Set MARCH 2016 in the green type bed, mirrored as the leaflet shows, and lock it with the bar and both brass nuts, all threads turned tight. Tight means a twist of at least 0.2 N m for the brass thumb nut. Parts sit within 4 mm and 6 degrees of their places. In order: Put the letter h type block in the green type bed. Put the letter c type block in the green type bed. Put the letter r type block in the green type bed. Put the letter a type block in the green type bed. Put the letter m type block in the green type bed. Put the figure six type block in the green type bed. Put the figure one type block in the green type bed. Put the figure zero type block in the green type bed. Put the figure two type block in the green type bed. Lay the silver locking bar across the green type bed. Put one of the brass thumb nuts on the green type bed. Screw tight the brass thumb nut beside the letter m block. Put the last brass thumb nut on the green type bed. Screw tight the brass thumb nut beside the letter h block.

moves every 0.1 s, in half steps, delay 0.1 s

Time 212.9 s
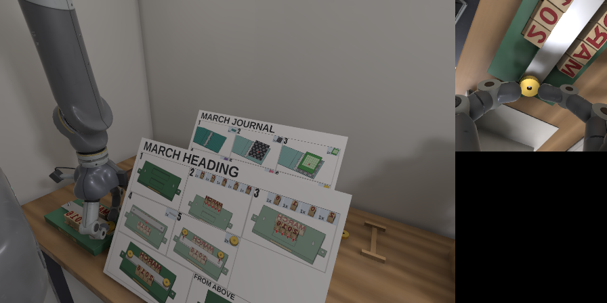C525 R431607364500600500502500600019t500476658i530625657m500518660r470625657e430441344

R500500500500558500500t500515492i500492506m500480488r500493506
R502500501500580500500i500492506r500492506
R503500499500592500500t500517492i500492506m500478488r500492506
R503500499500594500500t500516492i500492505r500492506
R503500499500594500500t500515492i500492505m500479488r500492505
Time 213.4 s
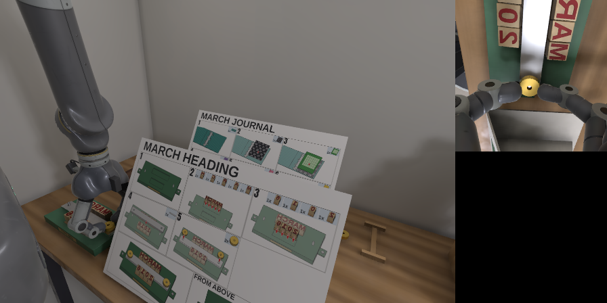C525 R432607364500600500555500583018t500477658i530613666m500518659r470614665e427441344

R503502499500584500500t500514492i500492505m500481489r500492505
R503502499501566498500t500510495i500495503m500486493r500497502
R502500501501538498500t500504499i500501499m500495498r500503499
Rt500499500i500505497m500501500r500505497
Rt500498500m500502500
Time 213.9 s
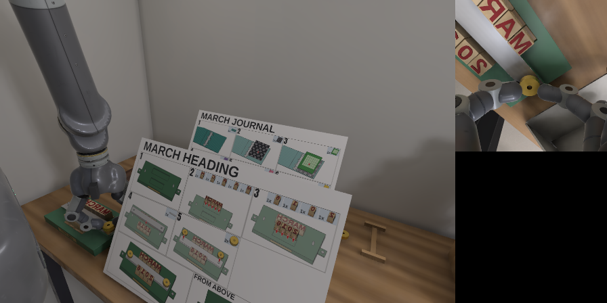C525 R432607364500600500596500530018t500477659i530604671m500518660r470607670e423441343

Rt500496500m500504500
R500502500m500504500
Rt500497500
Rt500500499i500507495m500502500r500506496
Ri500511492r500510492
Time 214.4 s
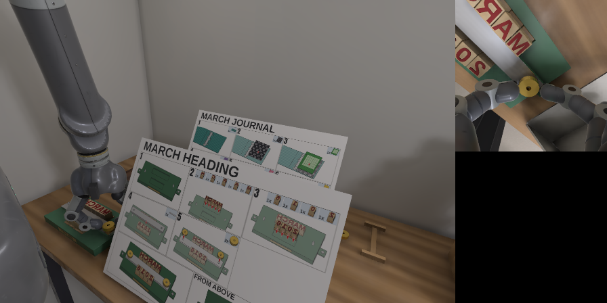C525 R432607364500600500596500529025t500473658i530609669m500522660r470611668e423441344

Rt500501500i500512491
Rt500501500i500509493r500508493
Rt500501500
Ri500503497r500504497
R500498500500496500500
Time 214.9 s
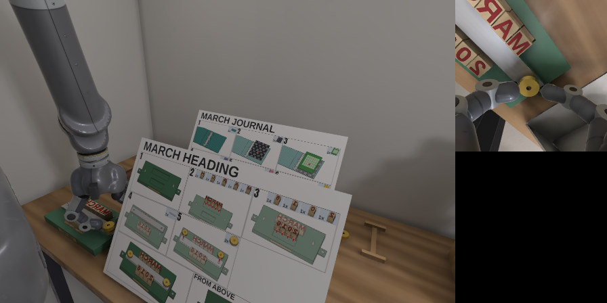C525 R432607364500600500596500530026t500474658i530623659m500523660r470622659e423441344

R500496500500474500500r500501499
R500496500500448500500
R499498502500428500500i500501500
R499498502500416500500
R499500502500412500500
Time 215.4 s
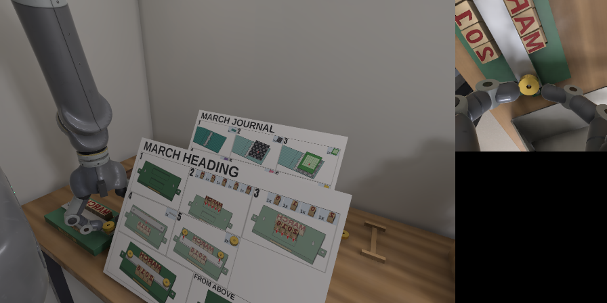C525 R432606364500600500579500562025t500474658i530625656m500523660r470624657e425440343

R499500502500414500500t500504500m500496500
R499502502500424500500t500505500m500495500
R498504499500440500500t500505500m500495500
R500502500500466500500t500501499m500498499
R501502503500494500500t500505497i500497503m500492496r500495504
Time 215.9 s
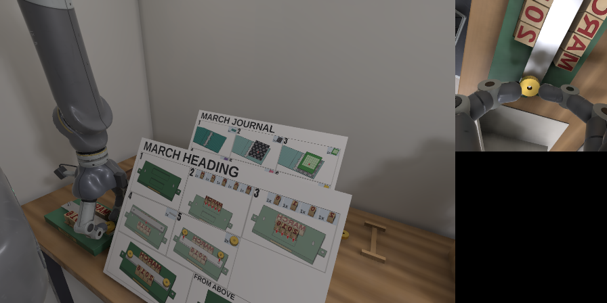C525 R431607364500600500515500599019t500477658i530625657m500519660r470625657e429441344

R502502501500530500500t500510493i500494505m500484490r500493506
R502500501500558500500t500515492i500491507m500479487r500492506
R503500499500578500500i500492506r500492506
R503500499500590500500t500516492i500492506m500477487r500492506
R503500499500594500500i500492505m500478487r500492505
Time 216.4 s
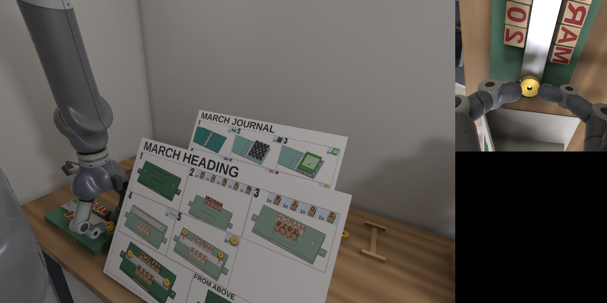C525 R431607364500600500546500589018t500477658i530616664m500518659r470616664e428441344

R503500499500592500500t500515492i500492505m500478488r500492505
R503500499500582500500t500514492i500492505m500480488r500492505e475502500
R503500499500566500500t500511495i500495503m500485492r500495503
R503500499500538500500t500504498i500501500m500495497r500501499
Rt500499500i500505497m500501500r500505497
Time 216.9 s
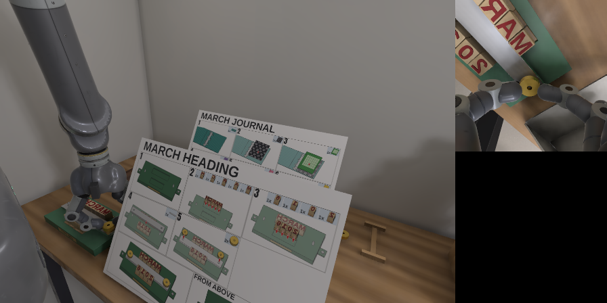C525 R432607364499600500596501528018t500477658i530605671m500518660r470604671e422441344

Rt500498500m500503500
Rt500496500m500504500
Rm500504500
Rt500499500i500503498m500503500r500503498
Ri500509494r500509494
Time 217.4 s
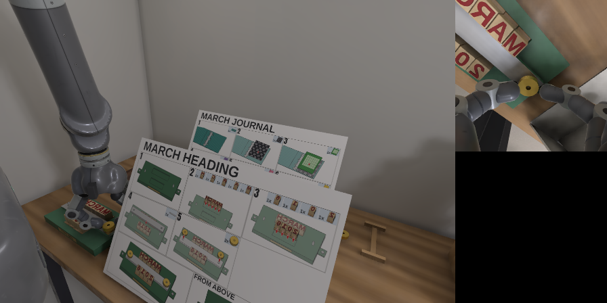C525 R432607364499600500597501522026t500473658i530610668m500522660r470609668e422441344

Ri500511492r500512492
Rt500501499i500509492r500511492
R500500500500496500500i500505495r500507494
R500498500500472500500t500501500i500505496
R500496500500444500500i500505496r500502498
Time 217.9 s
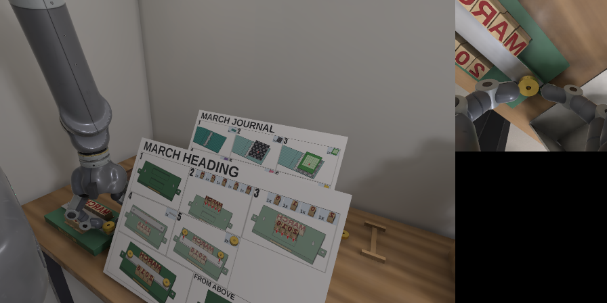C525 R432607364500600500596500527026t500474658i530618663m500523660r470622659e422441344

R499496502500424500500i500505496r500504496
R499500502500412500500i500504496
R497500501500406500500
R499500502500408500500t500504500m500496500r500503497
R498502499500420500500t500505500m500495500
